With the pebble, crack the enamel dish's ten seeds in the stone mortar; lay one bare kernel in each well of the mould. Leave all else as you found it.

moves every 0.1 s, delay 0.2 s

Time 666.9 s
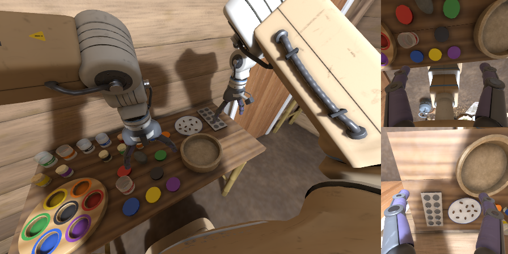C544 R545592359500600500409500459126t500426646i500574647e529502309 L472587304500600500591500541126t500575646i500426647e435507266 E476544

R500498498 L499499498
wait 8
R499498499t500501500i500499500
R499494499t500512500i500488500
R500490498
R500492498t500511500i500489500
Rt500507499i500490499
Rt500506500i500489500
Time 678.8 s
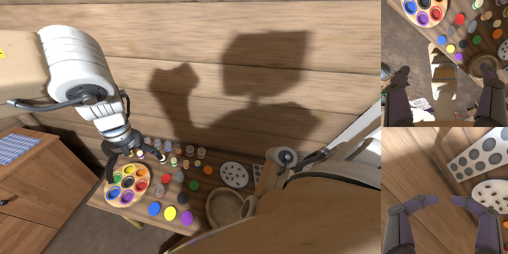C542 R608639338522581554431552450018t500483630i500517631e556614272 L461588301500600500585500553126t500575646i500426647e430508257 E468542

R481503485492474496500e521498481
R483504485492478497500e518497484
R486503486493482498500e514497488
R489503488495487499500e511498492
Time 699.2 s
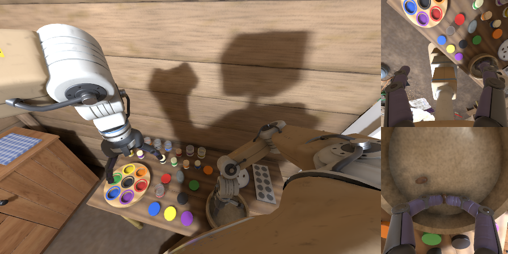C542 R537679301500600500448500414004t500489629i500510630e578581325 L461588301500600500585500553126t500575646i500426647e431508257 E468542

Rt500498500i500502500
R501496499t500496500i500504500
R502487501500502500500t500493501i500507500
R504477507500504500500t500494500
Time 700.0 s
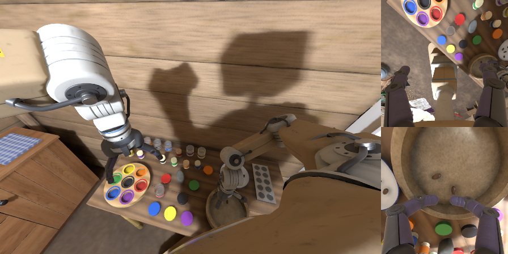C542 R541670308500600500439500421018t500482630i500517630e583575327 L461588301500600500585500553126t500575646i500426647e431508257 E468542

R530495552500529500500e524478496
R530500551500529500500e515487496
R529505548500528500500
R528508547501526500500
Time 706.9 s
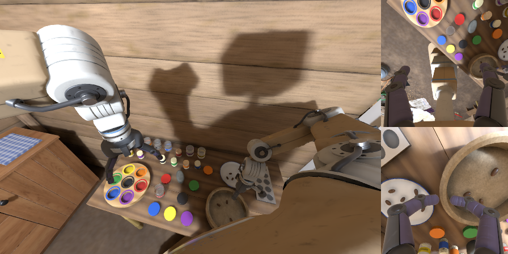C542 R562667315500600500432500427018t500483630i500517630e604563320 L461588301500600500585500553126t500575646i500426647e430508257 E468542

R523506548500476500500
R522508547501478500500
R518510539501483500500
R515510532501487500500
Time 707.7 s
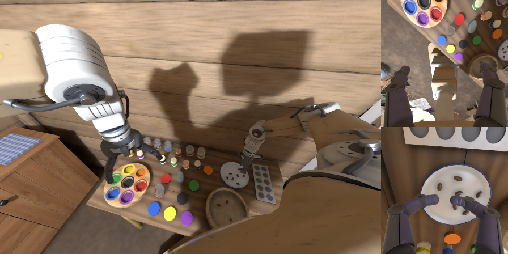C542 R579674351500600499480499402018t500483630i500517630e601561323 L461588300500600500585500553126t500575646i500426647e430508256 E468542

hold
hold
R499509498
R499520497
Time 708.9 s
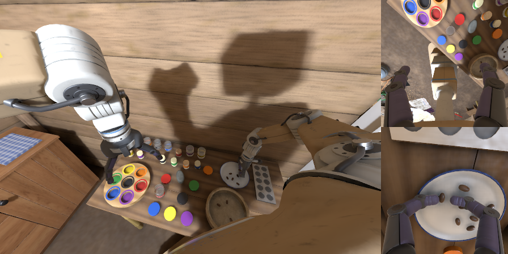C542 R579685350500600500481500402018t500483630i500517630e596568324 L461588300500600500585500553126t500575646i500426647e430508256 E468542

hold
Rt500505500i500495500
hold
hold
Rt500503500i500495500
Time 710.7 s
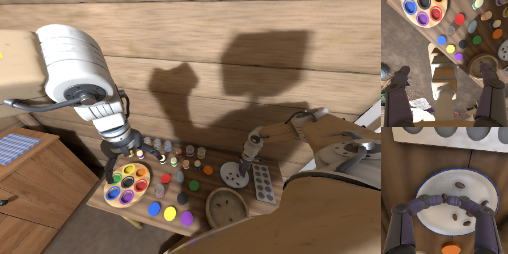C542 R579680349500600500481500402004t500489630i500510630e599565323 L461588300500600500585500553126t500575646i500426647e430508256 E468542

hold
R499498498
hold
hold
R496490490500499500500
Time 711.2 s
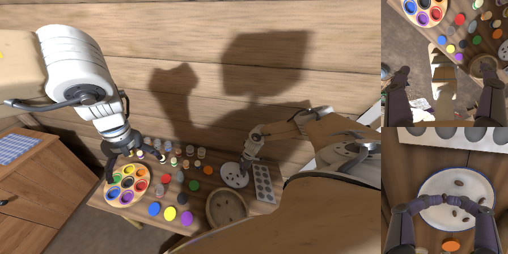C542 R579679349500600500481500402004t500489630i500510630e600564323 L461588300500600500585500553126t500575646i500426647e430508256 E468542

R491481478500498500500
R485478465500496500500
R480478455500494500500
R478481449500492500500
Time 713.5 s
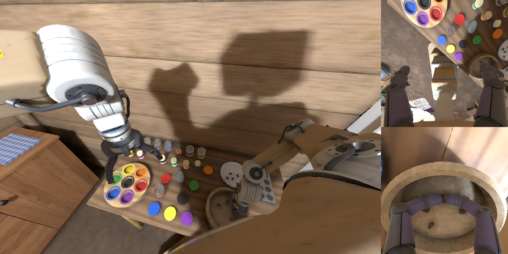C542 R556679296500600500508500400005t500488629i500510630e596575320 L461588301500600500585500553126t500575646i500426647e430508257 E468542

Rt500497500i500504500
hold
hold
R500498499
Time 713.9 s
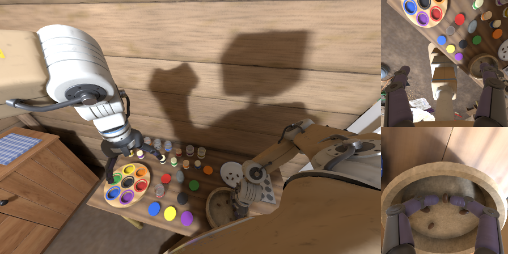C542 R555679296500600500508500400019t500482630i500517630e596575320 L461588301500600500585500553126t500575646i500426647e430508257 E468542

R500491500501501500500
R501478502501503500500
R506472512500509500500
R513473528500518500500
R519481541500525500500
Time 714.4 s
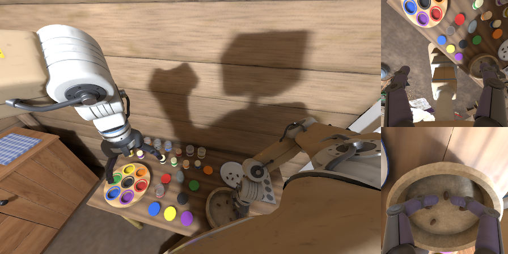C542 R556674297500600500506500400019t500482630i500517630e597573321 L461588301500600500585500553126t500575646i500426647e430508257 E468542

R522493548499530500500
R522504547500530500500
R518512540500525499500
R514515531500518499500
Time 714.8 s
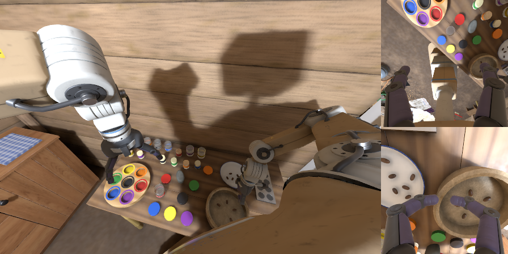C542 R563667314499600500471500404019t500482630i500517630e606561320 L461588301500600500585500553126t500575646i500426647e430508257 E468542

R510515521501511500500e493504504
R505511511501506500500
R502504504
hold
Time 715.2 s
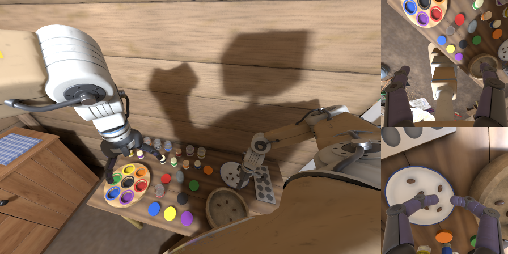C542 R570674328500600499445499417019t500482630i500517630e605561320 L461588301500600500585500553126t500575646i500426647e430508256 E468542

hold
R499509499501499500500
R499519500501498500500
R500518499
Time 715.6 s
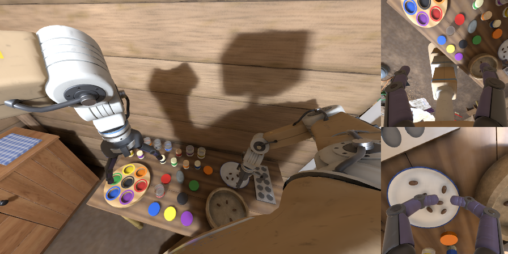C542 R570675330500600500443500418019t500482630i500517630e604562321 L461588300500600500585500553126t500575646i500426647e430508256 E468542

R500512499
R502506501
R503502504
R504500505
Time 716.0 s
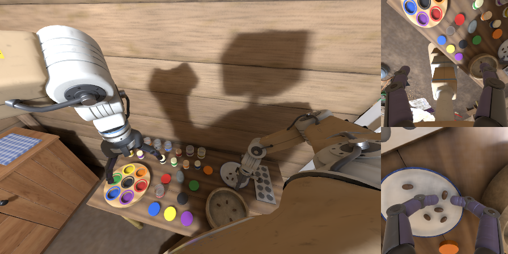C542 R570682330500600500444500417019t500482630i500517630e601567321 L461588301500600500585500553126t500575646i500426647e430508256 E468542

R504500506
R505501506
R504502505
R503501502
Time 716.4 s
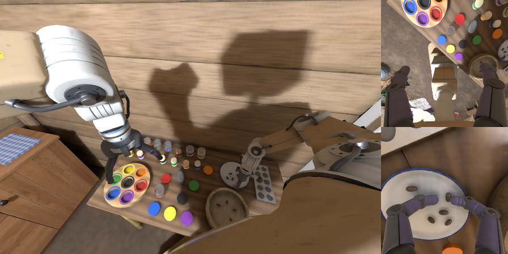C542 R572684333500600500444500417019t500482630i500517630e601567321 L461588301500600500585500553126t500575646i500426647e430508256 E468542

hold
R500498499
hold
hold
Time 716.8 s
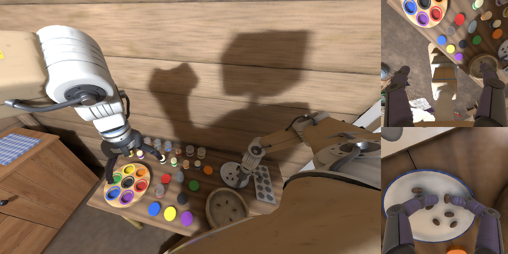C542 R573685334500600500444500417019t500482630i500517630e600568321 L461588300500600500585500553126t500575646i500426647e430508256 E468542

hold
Rt500506500i500495500
hold
hold
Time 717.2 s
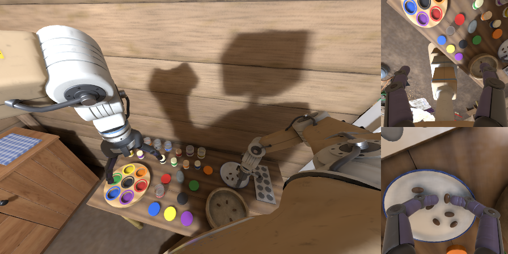C542 R573685334500600500444500417018t500482630i500517630e600568321 L461588300500600500585500553126t500575646i500426647e430508256 E468542

Rt500503500i500495500
Rt500502500i500495500
Rt500498500i500499500
Rt500500499i500497498
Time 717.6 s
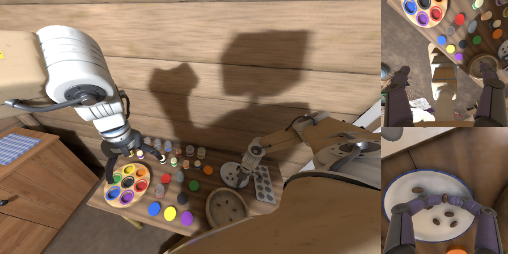C542 R573685334500600500444500417008t500488630i500512631e600568321 L461588300500600500585500553126t500575646i500426647e430508256 E468542

Rt500502498i500494496
R500498499t500504497i500494496
R500494498t500505497i500494497
R500490498t500505498
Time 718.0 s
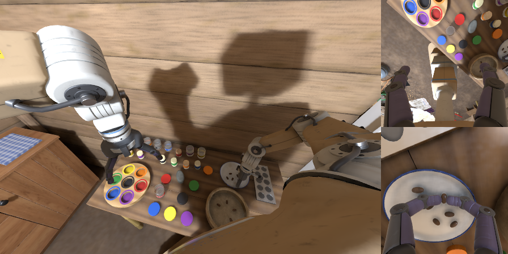C542 R573685335500600500444500417005t500488629i500509629e600568321 L461588301500600500585500553126t500575646i500426647e430508256 E468542

R500485499
R499481499
R499487499i500493497
hold
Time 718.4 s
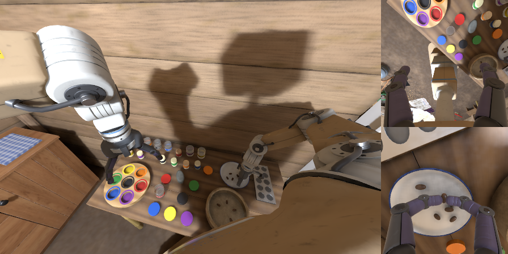C542 R573681334500600501444500417005t500489629i500510630e602565321 L461588300500600500585500553126t500575646i500426647e430508256 E468542

R500498499
hold
R499497497500501500500
R493490489500508500500
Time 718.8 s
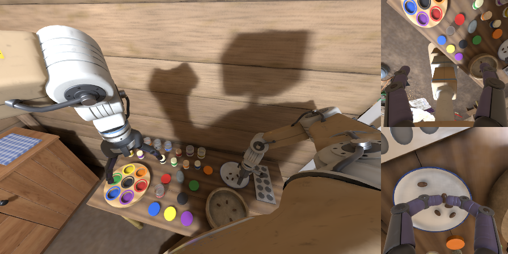C542 R573679335500600500444500417004t500489629i500510630e603564321 L461588301500600500585500553126t500575646i500426647e430508256 E468542

R485482480500517500500
R478478471500528500500
R474479466500536500500
R474484465500540500500
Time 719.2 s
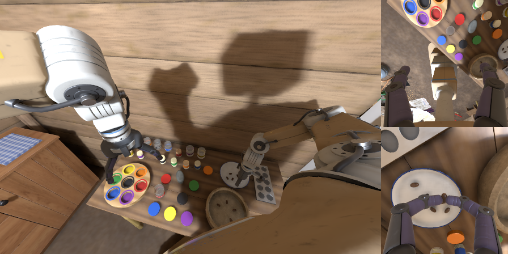C542 R569674329500600500430500429004t500489629i500510630e605562320 L461588300500600500585500553126t500575646i500426647e430508256 E468542

R474489465499542500500
R475493467499541501500e484512507
R475495468500542500500
R476497468500541500500
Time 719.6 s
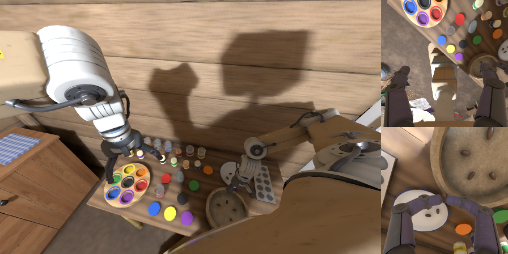C542 R558668314500600500402500480004t500489629i500510630e603565321 L461588301500600500585500553126t500575646i500426647e430508257 E468542

R474500465500542500500
R473505464499541500500
R473510465499539500500
R477517470500533500500
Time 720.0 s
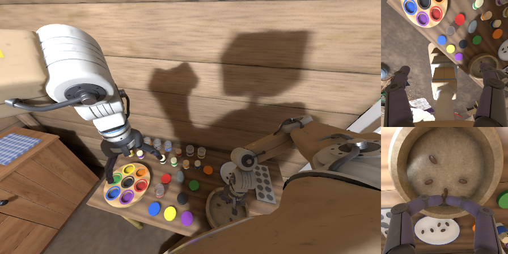C542 R547668300500600500409500541004t500489629i500510630e592574323 L461588301500600500585500553126t500575646i500426647e430508257 E468542

R484521479501522500500
R492519488500512500500
R498514495
R499507498
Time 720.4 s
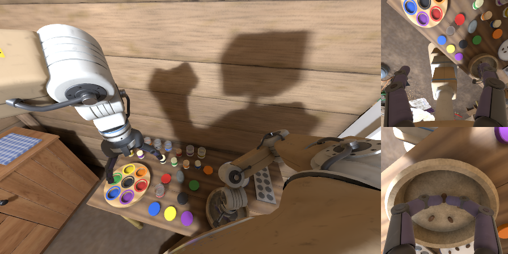C542 R539676289500600500433500574004t500489629i500510630e581586320 L461588301500600500585500553126t500575646i500426647e431508257 E468542

hold
hold
Rt500504499i500495498
Rt500501499i500498499
Rt500499500i500501500
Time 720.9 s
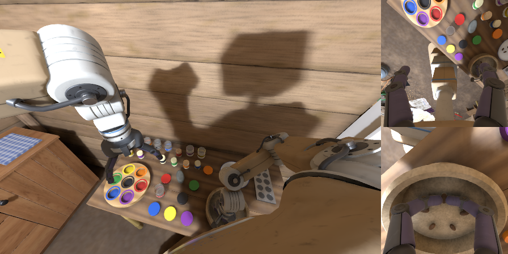C542 R538679289500600500434500576004t500489629i500509630e580588318 L461588301500600500585500553126t500575646i500426647e431508257 E468542

Rt500496500i500503500
Rt500495500i500505500
hold
Rt500498500i500504500
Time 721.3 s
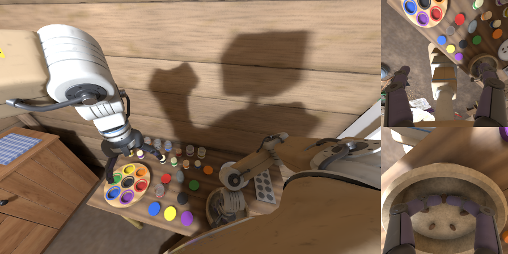C542 R538679289500600500434500576008t500486629i500511630e580588318 L461588301500600500585500553126t500575646i500426647e431508257 E468542

Rt500499501i500503501
hold
Ri500502501
hold
R500498499
R499496499
R496487500500495500500
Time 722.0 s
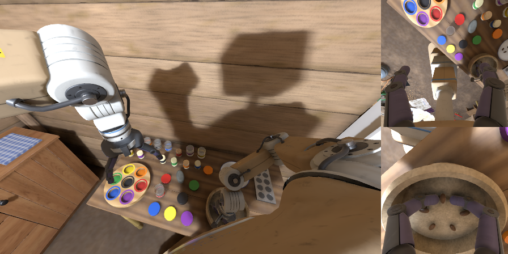C542 R538679289500600500434500575017t500483630i500517631e581588318 L461588301500600500585500553126t500575646i500426647e431508257 E468542

R493479501500489500500t500494500i500506500e486492511
R489477504501479500500t500483502i500517503e479490515
R485478506501468500500t500481507i500520508e470484519
R484481506500464499500t500484507e464478522
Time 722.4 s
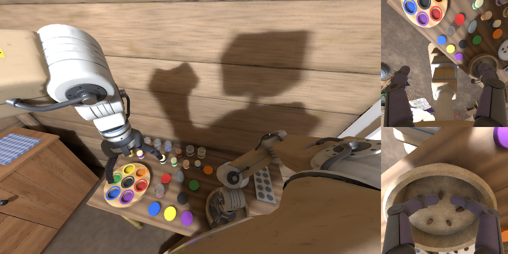C542 R537674289499600500429500570019t500482630i500518631e578587321 L461588301500600500585500553126t500575646i500426647e431508257 E468542

R483482506500463499500i500509505e462474521
R483483506500464499500t500497502e465474517
R482484507500465499500e470475513
R482487507500472500500e478481507
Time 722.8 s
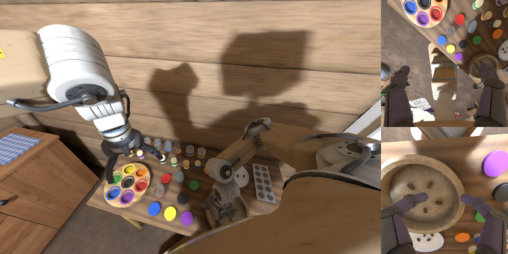C542 R530666292499600500403499526058t500462637i500537638e564578329 L461588301500600500585500553126t500575646i500426647e431508257 E468542

R483490506500479500500
R490495502500489500500
hold
hold
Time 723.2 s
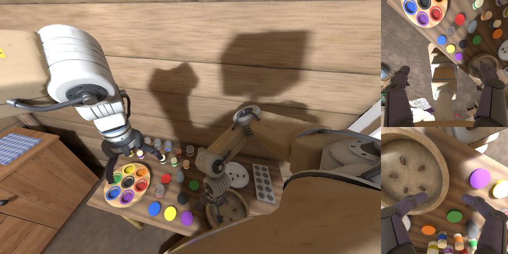C542 R523661296500600500402500482060t500462638i500538639e554570333 L462588301500600500585500553126t500575646i500426647e431508257 E468542

hold
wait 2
Rt500495504i500505503
Rt500483508i500516507
Rt500473509i500528508
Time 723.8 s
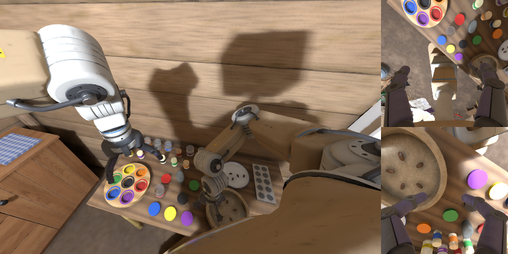C542 R522661296499600500402499479060t500462638i500538639e553570333 L461588301500600500585500553126t500575646i500426647e431508257 E468542

Rt500471505i500528505
Rt500482501i500521501
Rt500490499
Rt500496499
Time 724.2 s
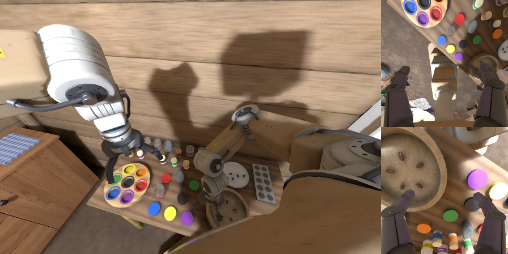C542 R522661296499600500402499479111t500436647i500563647e553570333 L461588301500600500585500553126t500575646i500426647e431508257 E468542

hold
hold
R505498511t500508500i500491500
R510498525t500513500i500487500
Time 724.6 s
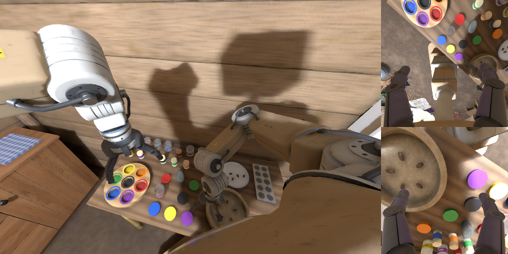C542 R522661296499600500402499479126t500425646i500574646e553570333 L461588301500600500585500553126t500575646i500426647e431508257 E468542

R515498539500499500500i500488500
R519498549t500509500i500489500
R521498552500499500500t500506500i500488500
R521497554501499500500t500505500i500488500
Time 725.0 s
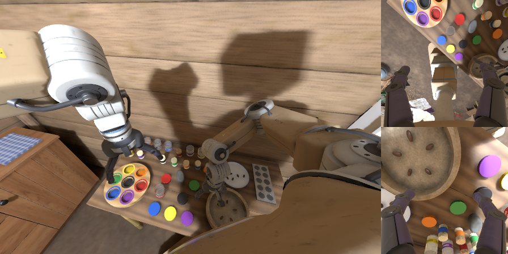C542 R527660310500600500402500479107t500438646i500561647e564566335 L462588301500600500585500553126t500575646i500426647e431508257 E468542

R521497554501499500500t500505500i500488500e524484499
R521497554t500507500i500488500e516484500
R521497555500498500500t500508500i500489500e510488500
R521497553t500508500i500495500
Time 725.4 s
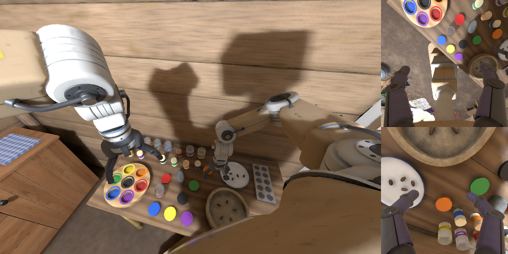C542 R536660334500600500403500478087t500444646i500548647e578559335 L461588300500600500585500553126t500575646i500426647e430508256 E468542

R519497546501499500500t500508500i500496500
R516497539t500508500
R512497530t500503500i500499500
R508498521t500499500i500493500
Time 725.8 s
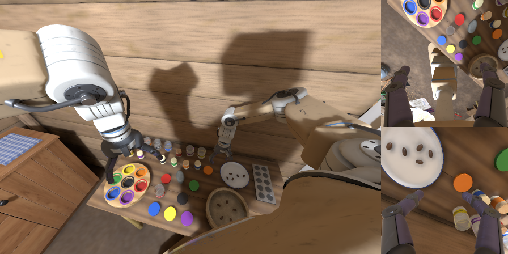C542 R545660356499600499403499476069t500454646i500540647e581555335 L461588300500600500585500553126t500575646i500426647e430508256 E468542

R504498510t500504500i500499500
R501498502t500503499i500496499
Rt500504500i500502500
Rt500502500i500502500
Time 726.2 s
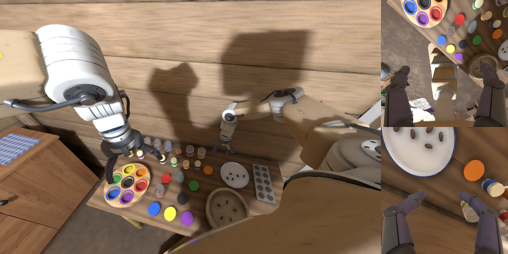C542 R548659364499600500403499476062t500458646i500536647e580555335 L461588300500600500585500553126t500575646i500426647e430508256 E468542

hold
hold
B500503500
B502511500
B504524499
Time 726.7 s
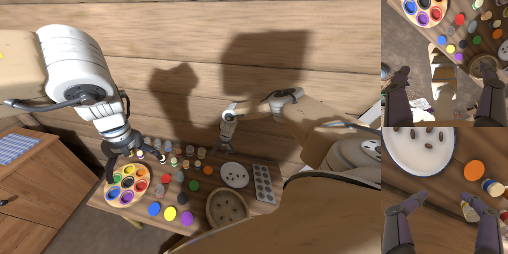C542 R548660364500600500403500476060t500461646i500538647e580555335 L461588300500600500585500553126t500575646i500426647e430508256 E468542

B505536498
B506546497
B508553496
B509559496
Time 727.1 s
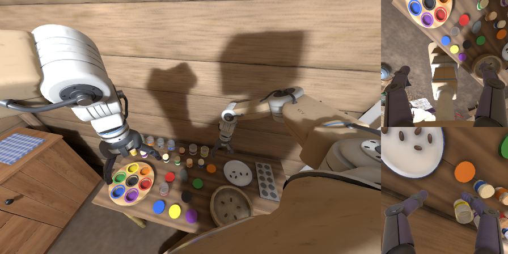C542 R546660363499600500403499476060t500461646i500538647e577555334 L460588300500600500585500553126t500575646i500426647e427508255 E468542

B510562496
B510563496
B509560496
B508554497
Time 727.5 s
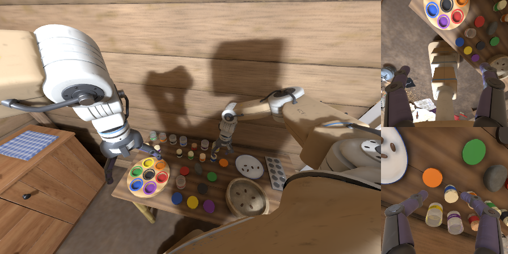C542 R547659364500600500403500476061t500461646i500538647e576555334 L461588300500600500585500553126t500575646i500426647e427508255 E468542

B506545497
B505535498
B503523499
B501511499
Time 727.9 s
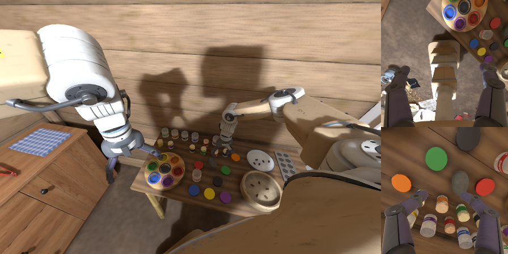C542 R549659364500600500403500476061t500461646i500538647e581555336 L462588301500600500585500553126t500575646i500426647e432508257 E468542

hold
hold
hold
hold
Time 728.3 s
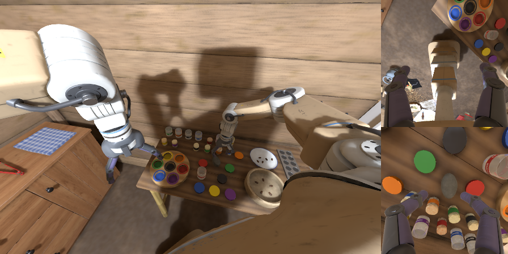C542 R549659364500600500403500476061t500461646i500538647e581555336 L462588301500600500585500553126t500575646i500426647e432508257 E468542

hold
hold
hold
hold
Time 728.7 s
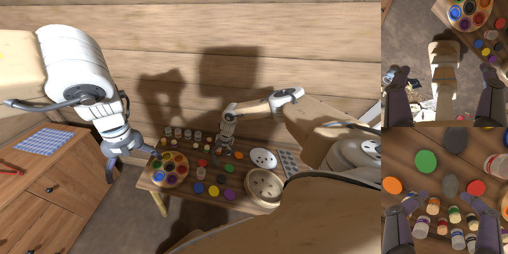C542 R548660364500600500403500476061t500461646i500538647e579555335 L461588300500600500585500553126t500575646i500426647e430508256 E468542

R494513500500497500500
R487527502500495500500
R488532501500495500500
R493530500501497500500
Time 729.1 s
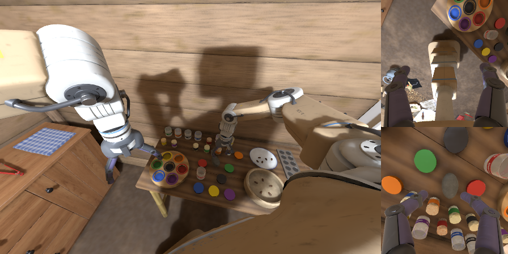C542 R547662364499600500403499474061t500461646i500538647e577556336 L461588300500600500585500553126t500575646i500426647e430508256 E468542

R497524499
R500516498
R500507498
R500501498
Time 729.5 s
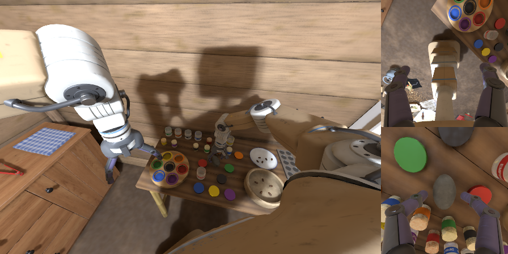C542 R543676365500600500405500469061t500461646i500538647e568566334 L461588300500600500585500553126t500575646i500426647e431508256 E468542

hold
Rt500505500i500495500
hold
Rt500505500i500495500
